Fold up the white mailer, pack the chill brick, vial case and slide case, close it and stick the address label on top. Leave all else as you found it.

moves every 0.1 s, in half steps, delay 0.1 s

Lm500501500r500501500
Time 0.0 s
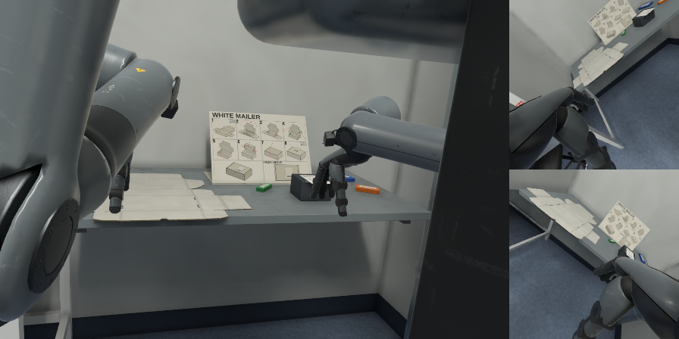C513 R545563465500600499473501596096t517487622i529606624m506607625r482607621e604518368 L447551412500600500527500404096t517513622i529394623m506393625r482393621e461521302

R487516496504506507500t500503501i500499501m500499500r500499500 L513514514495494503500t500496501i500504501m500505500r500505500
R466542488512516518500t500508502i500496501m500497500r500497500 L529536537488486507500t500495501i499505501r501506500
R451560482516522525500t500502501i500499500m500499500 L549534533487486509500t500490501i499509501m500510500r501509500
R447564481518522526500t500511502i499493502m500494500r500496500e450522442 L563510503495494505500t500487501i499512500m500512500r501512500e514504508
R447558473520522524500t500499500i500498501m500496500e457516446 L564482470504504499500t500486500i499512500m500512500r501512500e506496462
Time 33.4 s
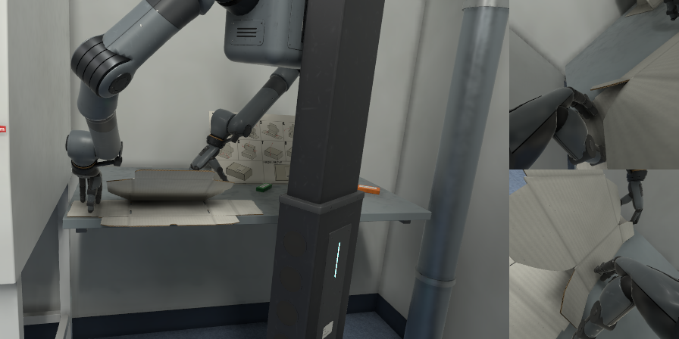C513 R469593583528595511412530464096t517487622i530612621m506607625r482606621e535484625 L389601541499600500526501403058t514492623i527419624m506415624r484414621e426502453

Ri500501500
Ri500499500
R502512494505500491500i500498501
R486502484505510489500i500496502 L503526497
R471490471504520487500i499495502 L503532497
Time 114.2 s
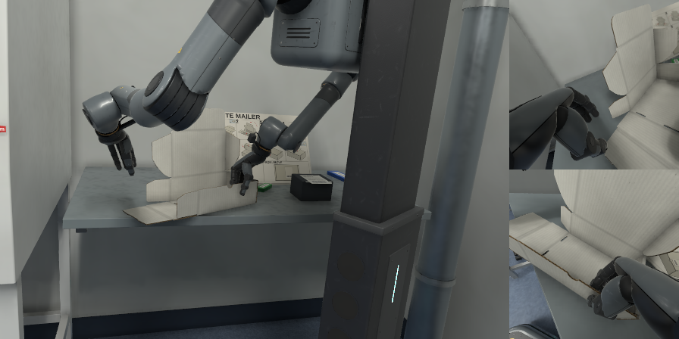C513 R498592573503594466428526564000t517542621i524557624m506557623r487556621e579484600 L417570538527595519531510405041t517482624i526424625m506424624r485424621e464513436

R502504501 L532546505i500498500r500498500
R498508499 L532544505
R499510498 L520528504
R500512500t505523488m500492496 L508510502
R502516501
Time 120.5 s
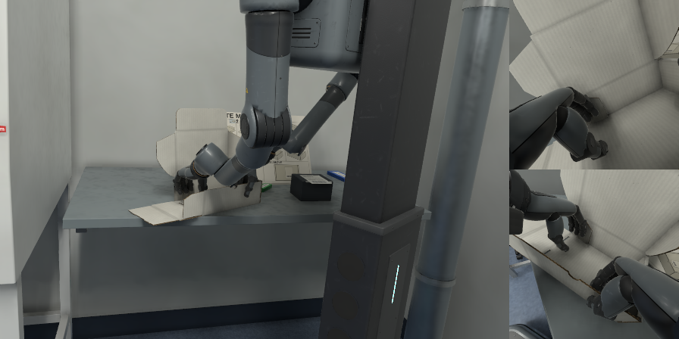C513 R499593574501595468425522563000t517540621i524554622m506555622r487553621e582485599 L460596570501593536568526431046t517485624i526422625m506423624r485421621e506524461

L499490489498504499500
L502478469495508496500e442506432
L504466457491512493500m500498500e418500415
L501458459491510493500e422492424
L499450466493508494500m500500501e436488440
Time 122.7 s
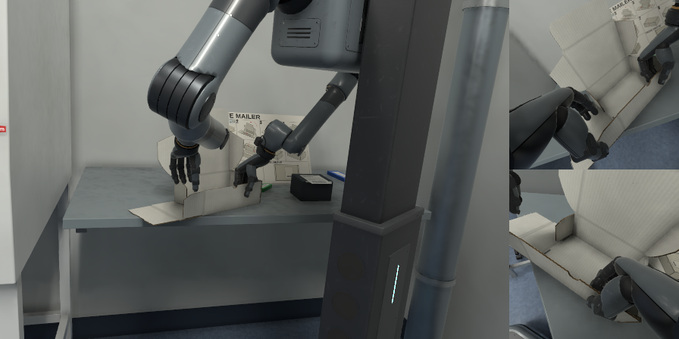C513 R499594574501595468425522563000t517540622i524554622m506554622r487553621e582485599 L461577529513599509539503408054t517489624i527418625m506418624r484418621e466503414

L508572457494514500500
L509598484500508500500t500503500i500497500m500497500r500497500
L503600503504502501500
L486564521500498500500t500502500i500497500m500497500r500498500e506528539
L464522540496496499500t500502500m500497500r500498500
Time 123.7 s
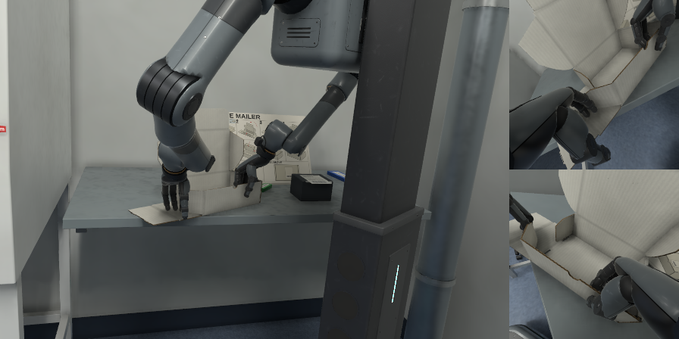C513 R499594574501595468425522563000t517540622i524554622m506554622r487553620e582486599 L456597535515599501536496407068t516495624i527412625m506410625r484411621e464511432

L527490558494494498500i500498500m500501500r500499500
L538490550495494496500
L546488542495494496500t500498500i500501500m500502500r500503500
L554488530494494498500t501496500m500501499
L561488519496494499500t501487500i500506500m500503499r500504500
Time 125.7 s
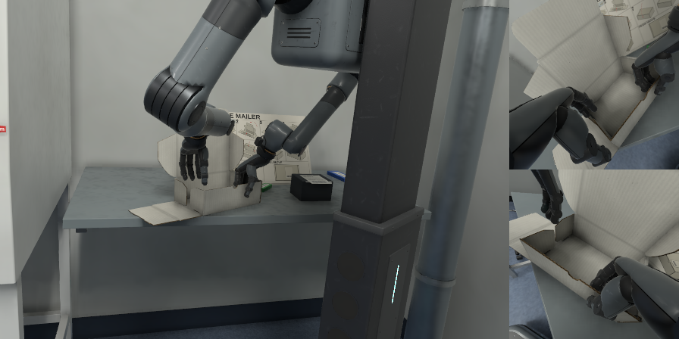C513 R499594574501595468425522563000t517540622i524554622m506554622r487553620e582486599 L463577546513599502537497407068t517496624i527411624m506411624r484411621e464511431

L472502446527520516500t500498500i500502500r500502500
L472504446526520518500t500494500i500504500m500502500
L470504446526520518500t500499500i500501500m500502500r500502500
L469504448527520516500m500501500
L470504450525520515500
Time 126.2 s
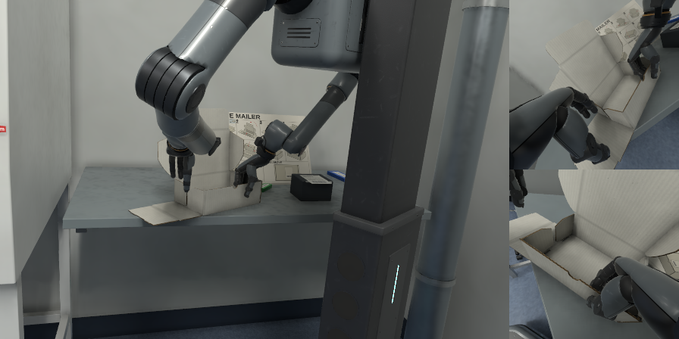C513 R499594574501595468425522563000t517540622i524554622m506554622r487553620e582486599 L455576532500597525518525405060t517491624i527415624m506413624r484413621e467503413

L482504468516512511500t500501500
L493504490505504504500
hold
hold
hold
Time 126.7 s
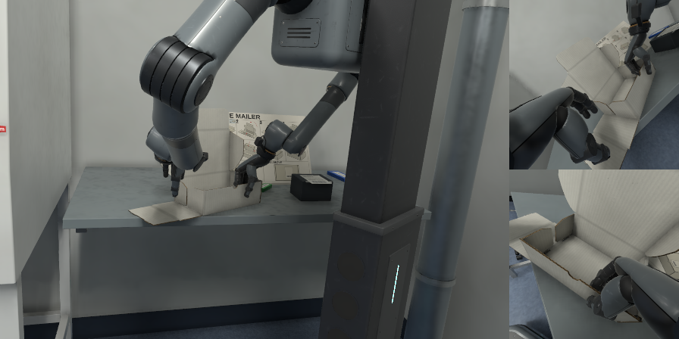C513 R499594574501595468425522563000t517540622i524554622m506554622r487553620e582486599 L452577526497594534509535407061t517492624i527415624m506414624r484414621e469502410

hold
R507522496 L499534489513504499500
L496566478523508500500
L486580475520510502500
R507522496 L473580486514508502500
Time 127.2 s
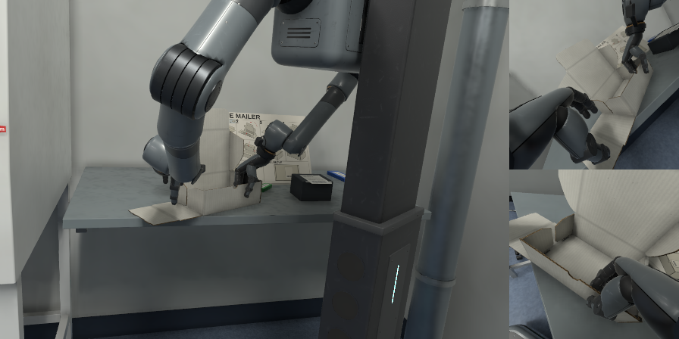C513 R499594574500595468425522563000t517540622i524554622m506554622r487553620e582486599 L451585524498590544505544410061t517492624i527415624m506414624r484414621e475507412

L471586492512508501500
L477586493510510501500
L476562510508508500500
L472532527
L468514539
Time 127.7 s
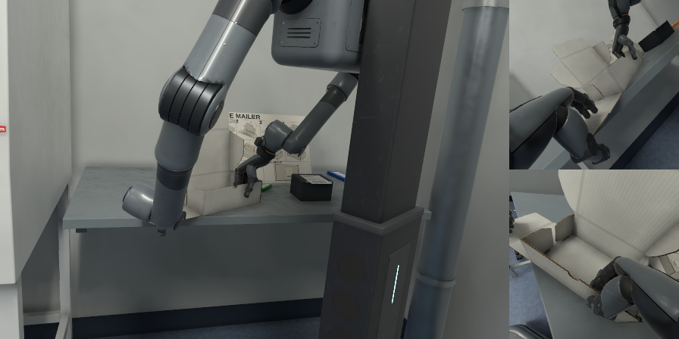C513 R499594574501595468425522563000t517540622i524554622m506554622r487553620e582486599 L445603523501585553498553415061t517492624i527415624m506414624r484414621e473513425

L470502539498502499500
L482474528498504499500
L494446515496508499500
R509522496 L504434509496514501500
L505432512498516501500
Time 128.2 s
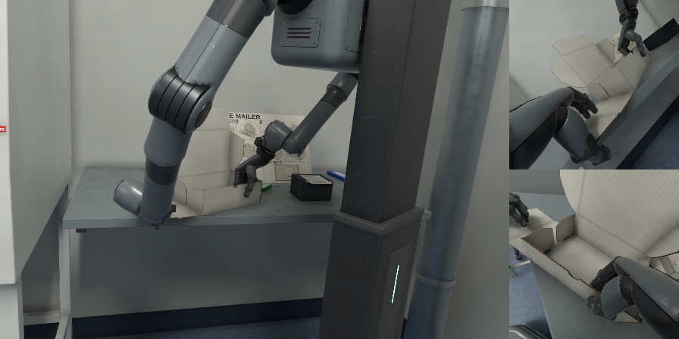C513 R499594574500595468425522563000t518540622i524554622m506554622r487552620e582486599 L440597531504586552494552415063t518494624i527415624m506414624r484414621e465510428

L508434517500518500500
L512436522501520498500t498498500
L519440528501520498500
L522444531500520500500
L527450537500520500500
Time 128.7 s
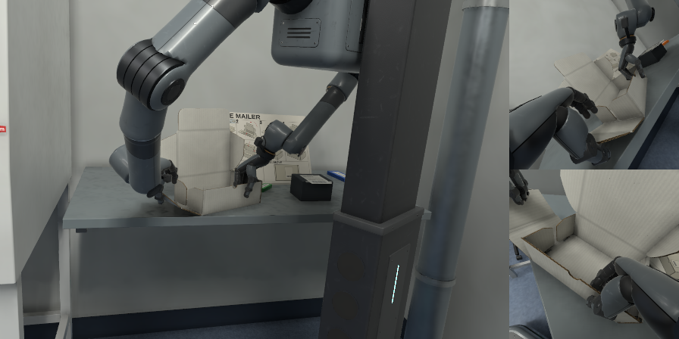C513 R499594574500595468425522563000t518540622i524554622m506554622r487552620e582486599 L444581535512586550480552417063t516493624i527415624m506414624r484414621e454500425

L530454540500520500500
L536462543501520498500
L538470548501520498500t501498500
L540478551500520500500
L541484553500520500500
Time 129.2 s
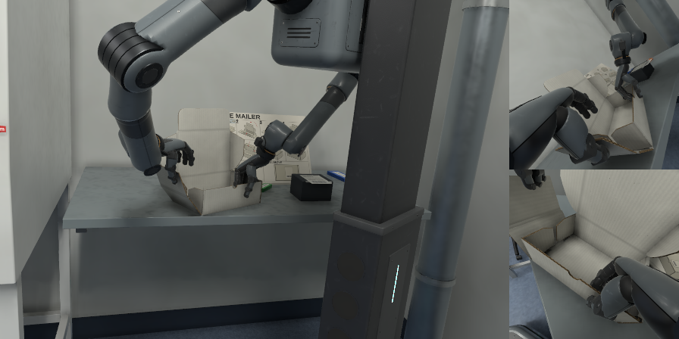C513 R499594574500595468425522563000t518540622i524554622m506554622r487552620e582486599 L454570546521586547465552422062t516493624i527415624m506414624r484414621e445496434

L543490554498520499500t501498500
L540494549498518499500
L524498532500512500500
L507500512
hold
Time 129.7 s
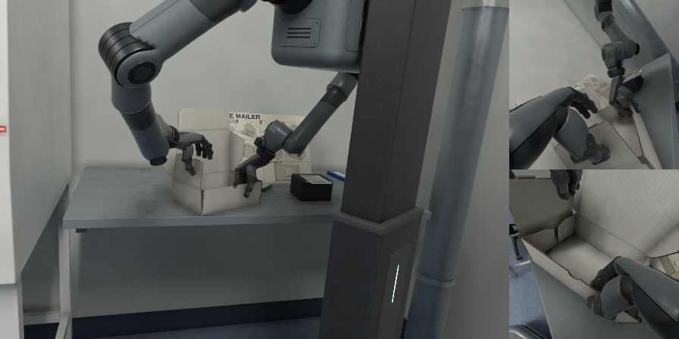C513 R499594574500595468425522563000t518540622i524554622m506554622r487552620e582486599 L464568556527586543454551428061t517492623i527415624m506414624r484414621e442496445

hold
hold
hold
L515500519503514497500i500501500r500502500
L529502531506526493500t500499500i500503500m500503500r500503500
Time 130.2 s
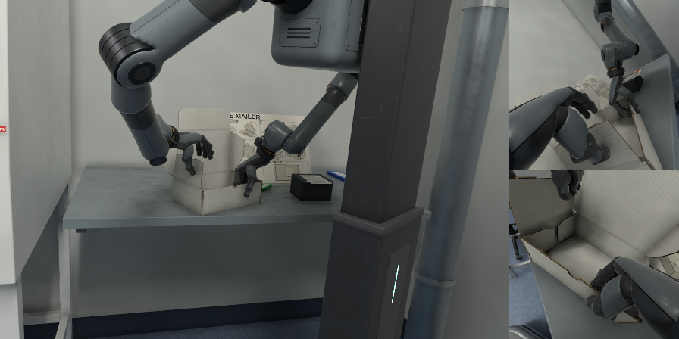C513 R499594574500595468425522563000t518540622i524554622m506554622r487552620e582486599 L464568556528586543453552428061t517492623i527415624m506414624r484414621e442496447

L529508531508524492500t500496500m500501500r501506500
L519514520508516492500t500492500i500504500m500502500
L512516510508510494500t500490500i500503500r500504500
L507514506505506495500t500489500i500503500m500502500r500502500
L505514505t500489500i500504500m500503500r500502500
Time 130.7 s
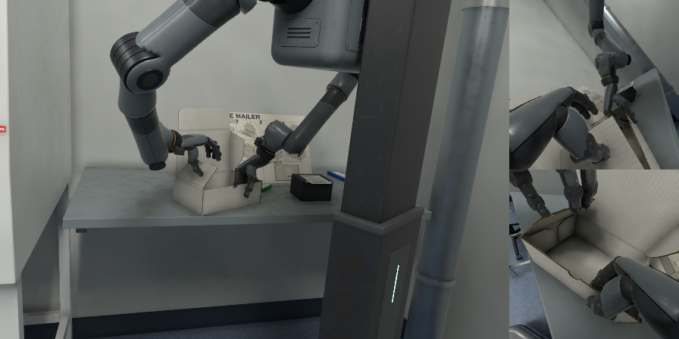C513 R499594574500595468425522563000t518540622i524554622m506554622r487552620e582486599 L469569561540581543445559440057t517491624i527419624m506416624r484420621e444499455

L503514505t500489499i500505500m500504500r500503500
L503514505t500489499i500506500m500505500r500504500
L501514502500500500500t501489498i500506499m500505499r500505500
L500512500t501490498i499507499m500506499r500505500
L500512500498500501500t501490498i499507499m500506499r500505500
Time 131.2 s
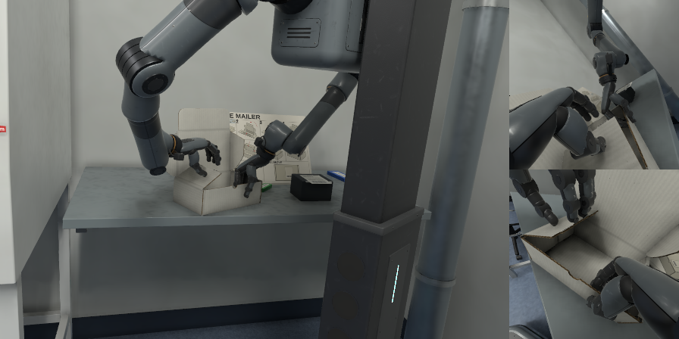C513 R499594574500595468425522563000t518540622i524554622m506554622r487552620e582486599 L470572562541580544445560442036t517477623i526426624m506421624r485424621e446500458

L499510502495500503500t501492499i500506500m500505500r500504500
L498508501495500503500t501492499i500506500m500505500r500504500
L498506499497500503500t501492499i500506499m500505500r500504500
L498508499497500503500t501492498i500506498m500506499r500505500
L496508501495500505500t501492498i500506499m500506499r500505500
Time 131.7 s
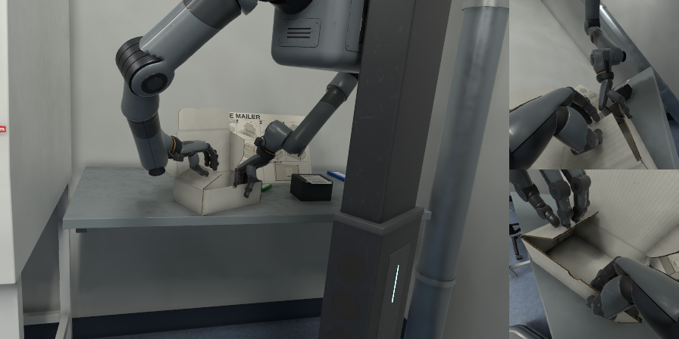C513 R499594574500595468425522563000t518540622i524554622m506554622r487552620e582486599 L470574561539582541443557440012t518463620i525437623m506431623r486432621e445500458

L496508501495500505500t500495499r500504500
L498506501495500505500t500494499i500505500m500504500r500503500
L496508499492500508500t500493498i500506499m500504500r500503500
L499506502483500516500t501493497i499507498m500505499r500504500
L505504504475500522500t500495499i500505499m500504500r500502500
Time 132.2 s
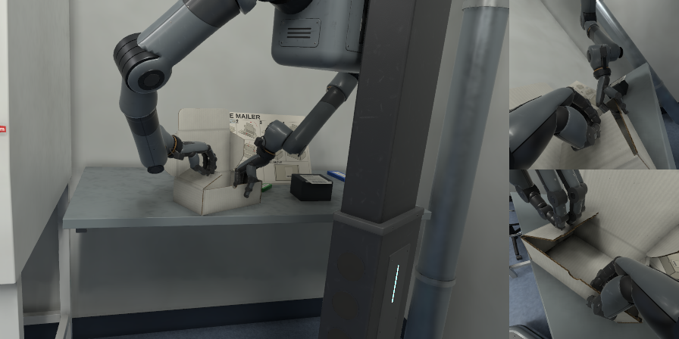C513 R499594574500595468425522563000t518540622i524554622m506554622r487552620e582486599 L469576560533587535440549437000t518454618i524443622m506438623r486438621e442496459

L505502505475500524500t500503502i500501500m500501501
L501502502478500521500t499507503i500499501m500498501
L499500502481500515500t500508503i500498501m500498501
L496500499486500513500t499511503i500495501m500497501r500497500
L494502498489500509500t499513502i501492501m500495501r500495500
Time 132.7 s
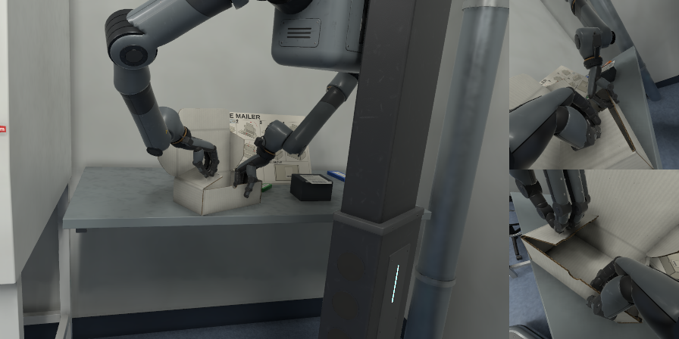C513 R499594574500595468425522563000t518540622i524554622m506554622r487552620e582486599 L469576560516597517433523429004t518461621i525442623m506439624r486439621e435485466

L495502496492500508500t499509502i501494501m500497501r500496500
L496502499495500505500t500509501i501491501m500494500r499494500
L496502499t500504500m500498500r500497500
L495504496t500507500i501489501m500494500r499494500
L495504496t500502500i501492501m500498500r500498500
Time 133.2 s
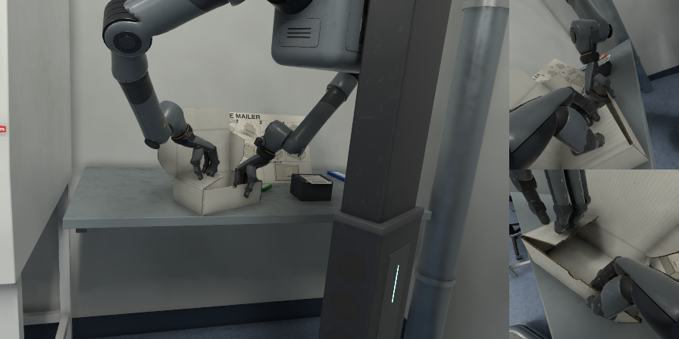C513 R499594574500595468425522563000t518540622i524554622m506554622r487552620e582486599 L467576558511599512432516428024t517474623i525433624m506432624r486432621e434482467

L497504497501500498500t500507500i501488500m500493500r499494500
L494504498t500502500i501493500m500498500r500498500
L494504498t500507500i501489500m500493500r499493500
L494504498
L496504499501500498500
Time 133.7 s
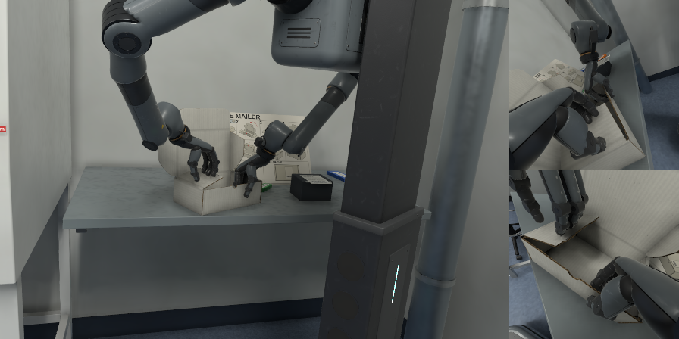C513 R499594574500595468425522563000t518540622i524554622m506554622r487552620e582486599 L466577557512599512432517428041t517481623i527420625m506425624r485425621e434482466

L498502501
L499502504500500500500i500499500
Li500501500
L499502502t500503500i500498500m500497500r500497500
L496502499i500499500
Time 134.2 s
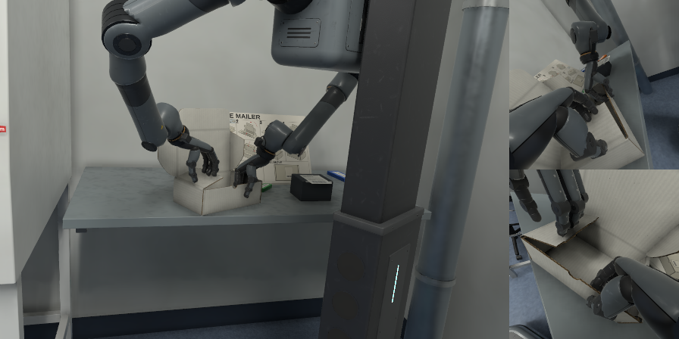C513 R499594574500595468425522563000t518540622i524554622m506554622r487552620e582486599 L466577557512598513432518428047t516484623i527418625m506422624r485422621e434483465

L494504498500500500500t500504500i500498500m500497500r500496500
L495504496t500504500i500497500m500496500r500496500
L493504496501500498500m500497500
L493504496t500505500i500496500m500495500r500496500
L495506496t500503500i500498500m500497500
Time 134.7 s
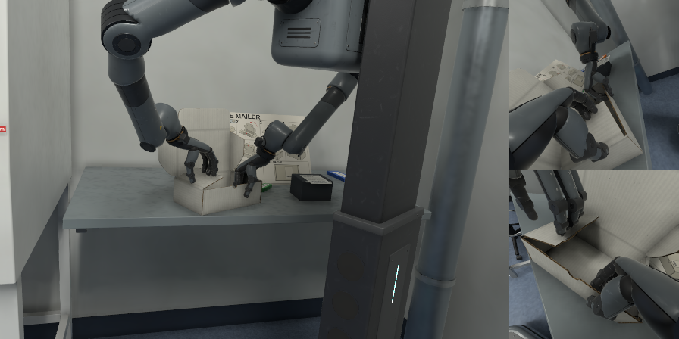C513 R499594574500595468425522563000t518540622i524554622m506554622r487552620e582486599 L465577555513598513433519429057t516489623i527413625m506417624r484417621e434483464

L494504498502500501500t500506500i500496500m500495500r500495500
L494504498t500503500i500498500m500498500r500497500
L495504496502500499500t500506500i501495500m500494500r499494500
L495506496503500497500t501503500i500497500m500497500r500497500
L493510496508500492500t501506500i501494500m500494500r499494500
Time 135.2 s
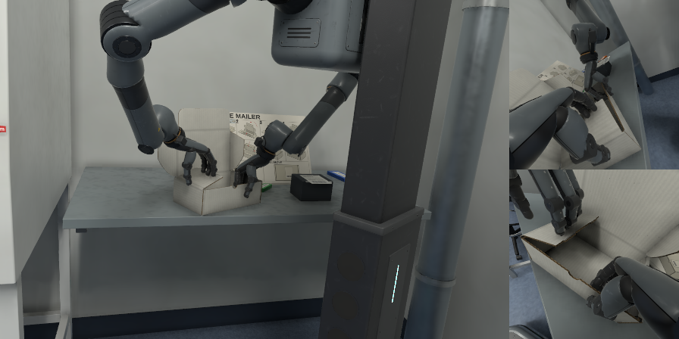C513 R499594574500595468425522563000t518540622i524554622m506554622r487552620e582486599 L464578554514598515433521429070t516496624i528407625m506410624r484410621e435485461

L495514496515500485500t500503500i500497500m500497500r500498500
L495518496520500481500t500504500i500496500m500497500r500497500
L496518499521500479500t500499500i500502500m500501500r500501500
L499516504516500486500t500496500
L502510507508500492500t500488501i499507501m500504500r500505500
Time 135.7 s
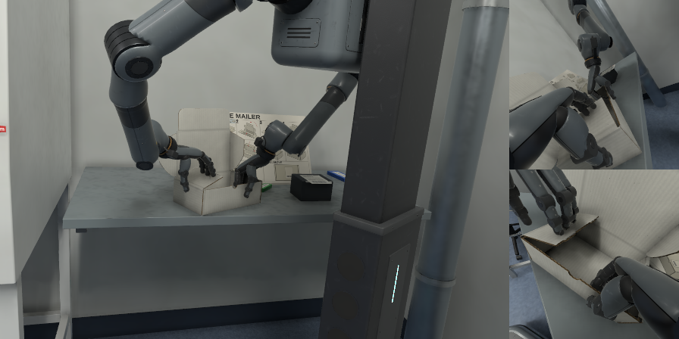C513 R499594574500595468425522563000t518540622i524554622m506554622r487552620e582486599 L463581553529591530437541434078t517500624i528404625m506406624r483407621e442496457

L502506507505500495500t501478500i499511501m500507500
L502506507503500497500t501477499i499513501m500509500r500505500
L504506507t502474495i499516499m500511499r500504500
L504506507i499515498m500510499r501507500
L507506510t501486496m500510499r501509500
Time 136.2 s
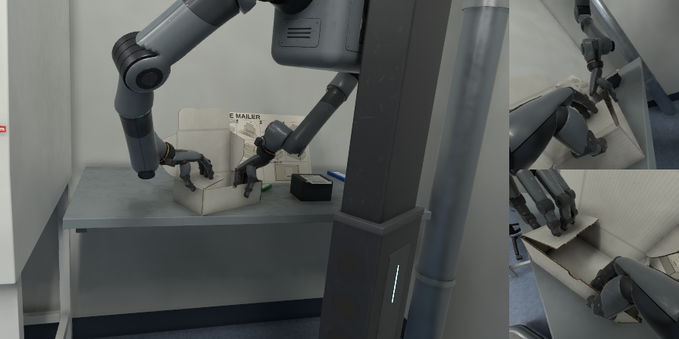C513 R499594574501595468425522563000t518540622i524554622m506554622r487552620e582486599 L464582554531589533439546435042t518478623i527420625m506418624r484413621e444498457

L511506513497500503500t500490498m500507500r501510500
L514510516486500513500t500496499i500502500m500502500r500505500
L517514519475502522500t499503501i500499501m500498501r500501500
L518518518470502525500t499510501i501494501m500494501r500496500
L515520515470500527500t500506501i500496500m500497501r500499500
